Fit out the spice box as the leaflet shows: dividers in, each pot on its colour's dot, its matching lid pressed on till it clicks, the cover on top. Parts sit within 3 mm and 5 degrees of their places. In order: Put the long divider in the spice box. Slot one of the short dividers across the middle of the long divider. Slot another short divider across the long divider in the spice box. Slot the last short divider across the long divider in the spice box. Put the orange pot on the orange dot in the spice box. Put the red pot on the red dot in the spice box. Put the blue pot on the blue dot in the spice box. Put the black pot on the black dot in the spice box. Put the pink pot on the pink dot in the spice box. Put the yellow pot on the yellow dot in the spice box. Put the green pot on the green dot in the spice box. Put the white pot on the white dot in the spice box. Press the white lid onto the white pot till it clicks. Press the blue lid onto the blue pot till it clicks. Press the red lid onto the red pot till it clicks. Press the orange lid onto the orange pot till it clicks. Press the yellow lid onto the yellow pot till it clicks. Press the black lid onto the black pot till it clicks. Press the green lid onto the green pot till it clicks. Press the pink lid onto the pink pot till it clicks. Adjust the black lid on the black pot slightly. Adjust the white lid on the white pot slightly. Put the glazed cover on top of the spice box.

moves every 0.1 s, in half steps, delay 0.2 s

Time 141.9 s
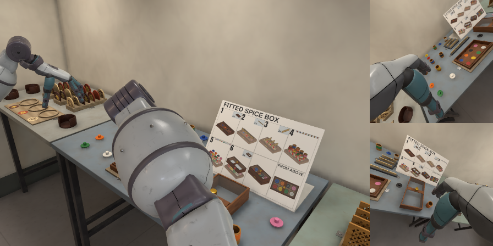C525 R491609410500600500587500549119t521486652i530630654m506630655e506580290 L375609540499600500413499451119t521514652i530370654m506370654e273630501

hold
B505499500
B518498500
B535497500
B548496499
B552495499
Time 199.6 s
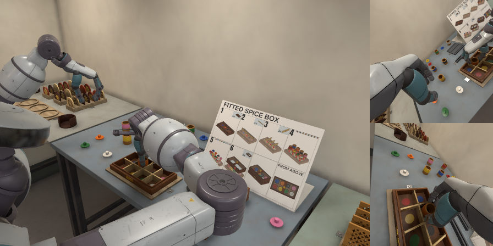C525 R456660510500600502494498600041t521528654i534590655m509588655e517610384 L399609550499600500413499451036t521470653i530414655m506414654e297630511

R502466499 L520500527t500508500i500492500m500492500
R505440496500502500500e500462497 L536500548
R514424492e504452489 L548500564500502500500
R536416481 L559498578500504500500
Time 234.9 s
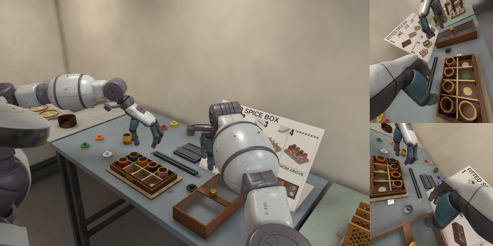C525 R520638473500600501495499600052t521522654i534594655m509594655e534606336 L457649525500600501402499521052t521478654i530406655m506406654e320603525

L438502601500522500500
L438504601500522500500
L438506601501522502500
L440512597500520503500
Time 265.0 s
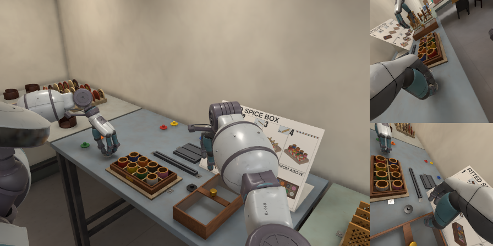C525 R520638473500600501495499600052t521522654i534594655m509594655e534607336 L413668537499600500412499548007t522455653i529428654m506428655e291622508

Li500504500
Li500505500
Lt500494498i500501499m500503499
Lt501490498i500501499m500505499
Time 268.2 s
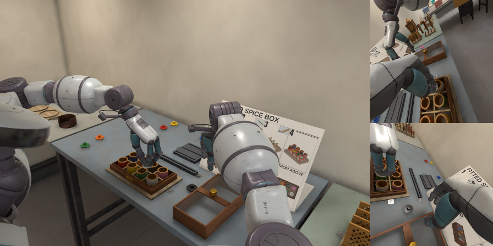C525 R520638473500600500495500600052t521522654i534594655m509594655e534606336 L465648481498600500412498548000t523451653i530435653m505428655e337596530

L505506494
hold
hold
L500512503
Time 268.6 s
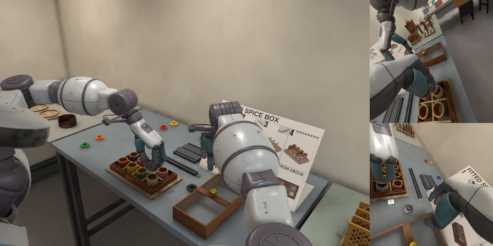C525 R520638473500600501495499600052t521522654i534594655m509594655e534606336 L467649479499600500412499548000t523451653i530435653m505428655e339595530

L500524503t498491497i500502499m501508496
L500528503t497492497i500501500
L498524501t497493497i500499500
L500518500t497494498m501507497
L500514500
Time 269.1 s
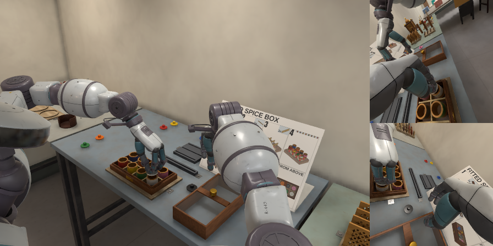C525 R520638473500600501495499600052t521522654i534594655m509594655e534606336 L467653479499600500412499548000t523452653i530435653m505428655e339596530

L500510500t498494498
L498510501i500499501
L498510501
L500512500t497494498
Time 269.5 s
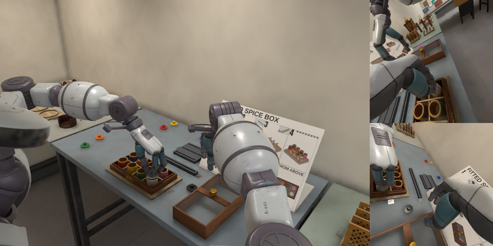C525 R520638473500600501495499600052t521522654i534594655m509594655e534606336 L467656479499600500412499548001t522452653i530434653m506428655e339597530

L500516500m500506497
L500518500i500499500
L500518503t498494498
Lm501506498
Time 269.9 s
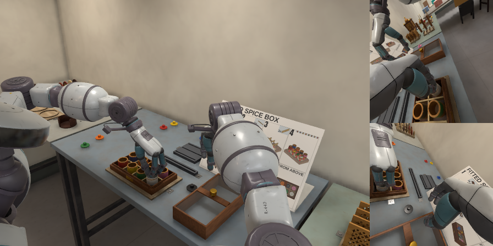C525 R520638473500600501495499600052t521522654i534594655m509594655e534606336 L467657479500600500412499548001t522452653i530434654m505429654e339597530

Lt500494498i500501499m501504499
hold
L501516502t500495499i500501500m500503500
L500510500t500498500m500501500
L500504500t499500500i500499500m500499500
L500502500t500501500
L500500500t500501500i500498500m500499500
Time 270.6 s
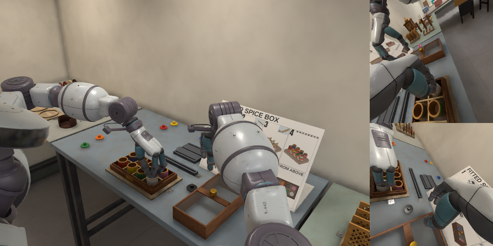C525 R520638473500600501495499600052t521522654i534594655m509594655e534606336 L467657479499600500412499548001t523452653i530434654m505428654e339597530

Lt500502500i500498500m500499500
Lt499504500i500496501m500497500
Lt499509500i500491501m500493500
Lt499510500i500487501m501490500
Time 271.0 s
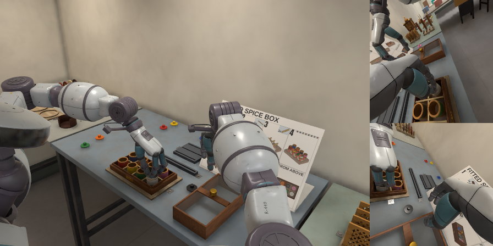C525 R520638473500600501495499600052t521522654i534594655m509594655e534606336 L467657479499600500412499548006t523455653i530431654m505426654e339597530

Lt499507500m501490500
Li499492501m501493500
Li499495500
Lm500501500
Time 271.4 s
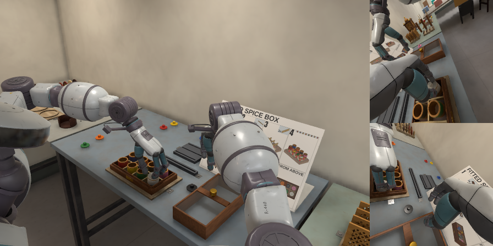C525 R520638473500600501495499600052t521522654i534594655m509594655e534606336 L467657479499600500412499548026t521464653i530419654m506415654e339597530

Li500498500m500504500
Li500502500m499505500
Li501504500
Lm500503500
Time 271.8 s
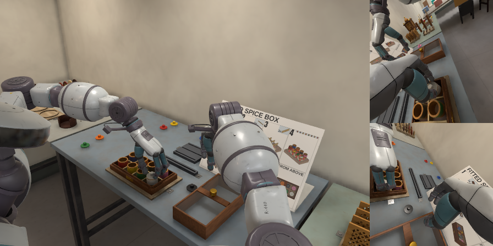C525 R520638473500600501495499600052t521522654i534594655m509594655e534606336 L467657479499600500412499548027t521464653i529416654m506417654e339597530

hold
hold
L500484500
L502466506e500500500
L516452528
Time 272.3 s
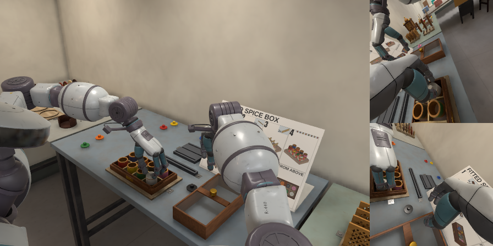C525 R520638473500600501495499600052t521522654i534594655m509594655e534606336 L467657479499600500412499548024t521464653i530420654m506420654e339596530

L534454555500498500500
L550462580500496500500
L558478594500494500500
L561490602500492500500
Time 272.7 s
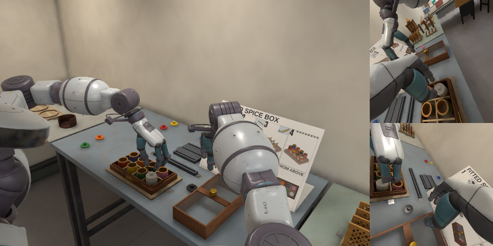C525 R520638473500600501495499600052t521522654i534594655m509594655e534606336 L472648486499600500412499547024t521464653i530420654m506420654e342594530

L562496603500490500500e549494506
L562500603500490500500e549498506
L564502602502490499500e554498505
L564500602502490499500
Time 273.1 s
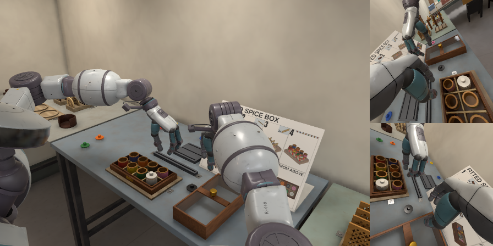C525 R520638473500600501495499600052t521522654i534594655m509594655e534606336 L484645507499600499409499542024t521464653i530420654m506420654e351592532

L562500603502492499500
L561502602502492499500
L562502603503490500500
L564502602503490500500
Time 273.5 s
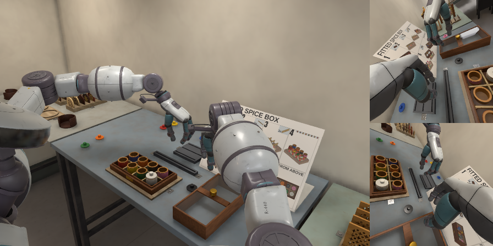C525 R520638473500600501495499600052t521522654i534594655m509594655e534606336 L497646527499600498407500537024t521464653i530420654m506420654e364591532

L564502602504490499500
L564506602503490498500e582512493
L562510603502490499500
L561524602502492499500
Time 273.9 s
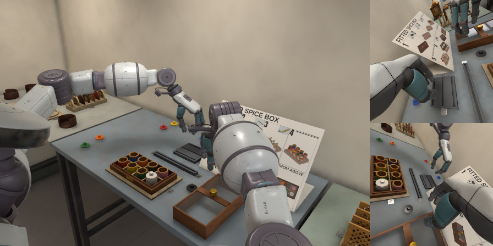C525 R520638473500600500495500600052t521522654i534594655m509594655e534606336 L510646548499600499405499530024t521464653i530420654m506420654e380591531

L559536596503492500500
L550556580503492500500
L537568560
L521566534
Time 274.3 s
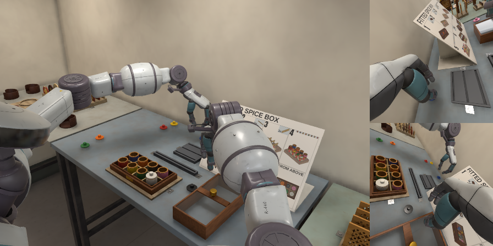C525 R520638473500600500495500600052t521522654i534594655m509594655e534606336 L522651568499600498403499525024t521464653i530420654m506420654e401596526

L509550516504498499500
L502528503
hold
hold
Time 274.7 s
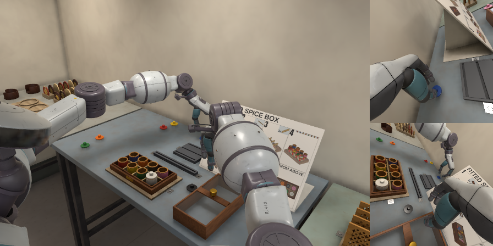C525 R520638473500600500495500600052t521522654i534594655m509594655e534606336 L526663574499600499403499523024t521464653i530420654m506420654e408602525

hold
L500514500t500499500i500501500m500501500
L500528500t500496500i500504500m500505500
L500534500
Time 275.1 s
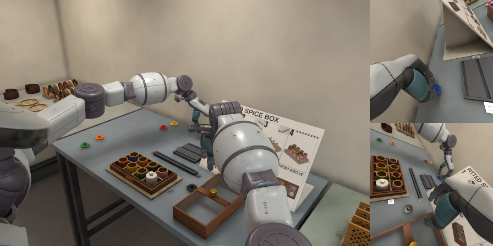C525 R520638473500600501495499600052t521522654i534594655m509594655e534606336 L526664574499600500403499523024t521464653i530420654m506420654e407602525

L500526500t500496500i500504500m500505500
L500514500t500496500i500504500m500505500
Lt500496500i500504500m500505500
Lt500496500i500504500m500505500
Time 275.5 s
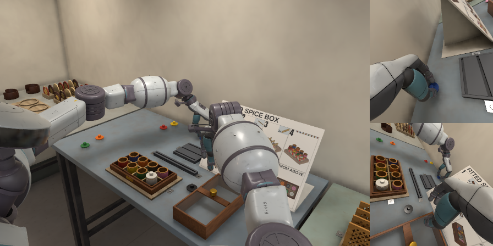C525 R520638473500600500495499600052t521522654i534594655m509594655e534606336 L526669574499600500403499523015t521460653i530424654m506425654e407605525

Lt500501500i500505500m500505500
Li500505500m500501500
Li500505500m500499500
Li500505500
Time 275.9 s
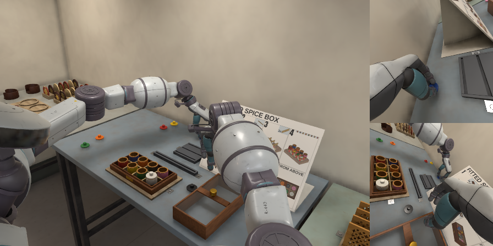C525 R520638473500600501495499600052t521522654i534594655m509594655e534606336 L526669574499600500403499523008t522458653i530429655m506431655e407605525

Lt500496499i500501499m500502499
Lt501491498i499503498m500504499
Lt501487496i499505497m500506498
Lt501491498i499504499m500504499
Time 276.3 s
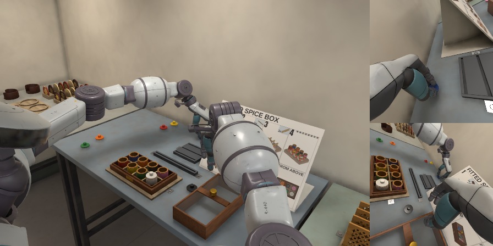C525 R520638473500600501495499600052t521522654i534594655m509594655e534606336 L526669574499600500403499523006t521458653i530434654m506430654e407605525

Li500504499
Lt500493498
hold
hold
L500484500
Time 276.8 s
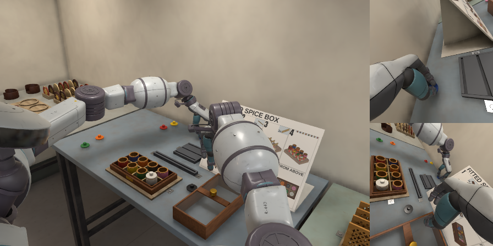C525 R520638473500600501495499600052t521522654i534594655m509594655e534606336 L526669574499600500403499523003t522456653i530434654m506431655e407605525

L499464498t500491498m500505498
L491436492
L477420482
L453418468
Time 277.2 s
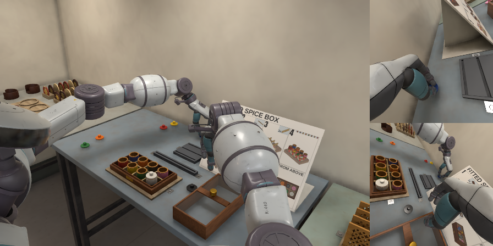C525 R520638473500600500495500600052t521522654i534594655m509594655e534606336 L525663574499600500403499523002t522456653i530434654m505431655e406601525

L434428455t499491497i500505498m501506497
L416448445t499490497i500506498m501507497
L410466437t500488496
L405484434
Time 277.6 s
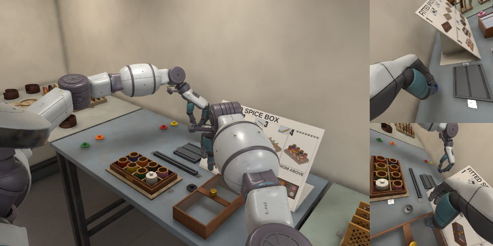C525 R520638473500600501495499600052t521522654i534594655m509594655e534606336 L514648565499600501403499523001t522455653i530436653m505431655e386592530

L404492432t500487496i499505498m501508497
L404498432t499488496e384514505
L404500432
L404502435
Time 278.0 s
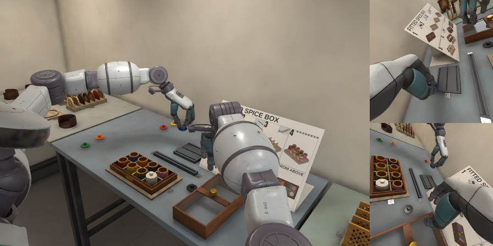C525 R520638473500600501495499600052t521522654i534594655m509594655e534606336 L494646552500600501403500523001t522455653i530436653m505431655e361592532

L404502435
L404500432
L404502432
L404502432
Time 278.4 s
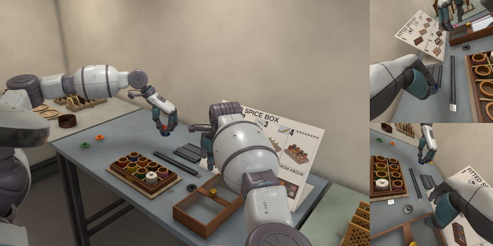C525 R520638473500600501495499600052t521522654i534594655m509594655e534606336 L475646538500600501403500523001t522455653i530436653m505431655e339596530

L405504434
L412508439
L419512446
L440518460m501509496
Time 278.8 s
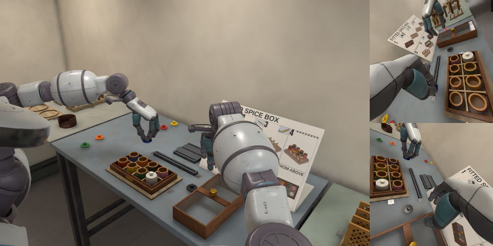C525 R520638473500600501495499600052t521522654i534594655m509594655e534606336 L456646525500600501403500523001t522455653i530436653m505431655e319604525

L462520473
L483514488
L495506496t498492497i500501499m501508496
Li500501500
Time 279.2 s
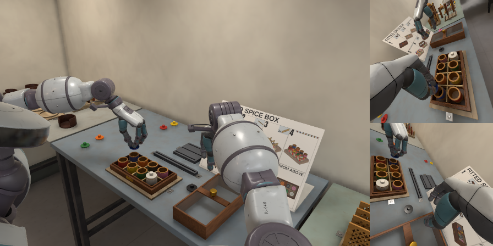C525 R520638473500600501495499600052t521522654i534594655m509594655e534606336 L447649519500600500403500523001t522455653i530436653m506432655e311609521

hold
L500502500t498492498i500501500m500507497
L498512501t498493498
L498524501t498494498i500499500m500506497
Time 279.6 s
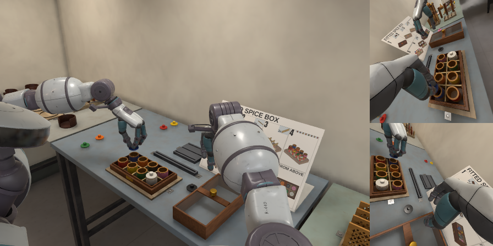C525 R520638473500600501495499600052t521522654i534594655m509594655e534606336 L447649519499600500403499523001t522456653i530436654m506432655e311609521

L498528501
L501524502t498495498
L501518502t498495499
L500514500m501505498
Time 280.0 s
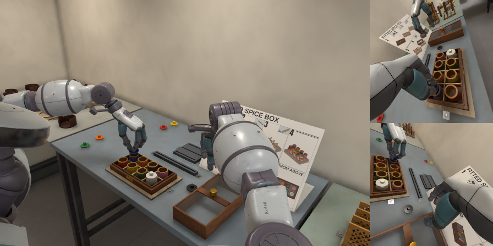C525 R520638473500600501495499600052t521522654i534594655m509594655e534606336 L447654519499600500403499523002t521456653i530435654m505432655e310610521

L500510500
L500508500
L500510500
L500514500
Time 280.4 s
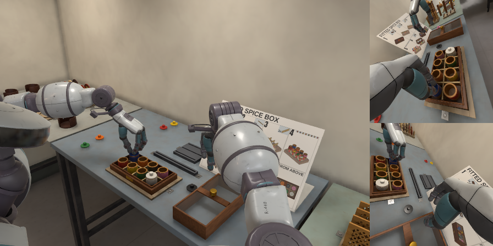C525 R520638473500600501495499600052t521522654i534594655m509594655e534606336 L447656519499600500403499523002t521456653i530435654m505432655e310610521

L501518502t498493498i500501500m501506497
L500522503
L500522503
Lt501493498i500502499m500504499
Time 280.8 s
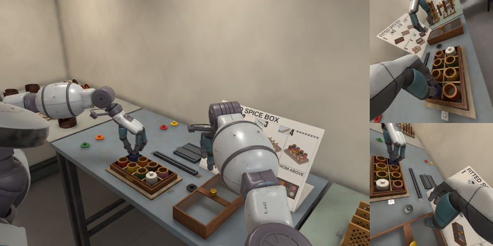C525 R520638473500600501495499600052t521522654i534594655m509594655e534606336 L447657519500600500403499523002t521456653i530436654m506432655e310610521

hold
hold
L498512501t500496499i500501500m500502499
L498504501t500499500i500500501m500499500
L501502502t500501500i500499500
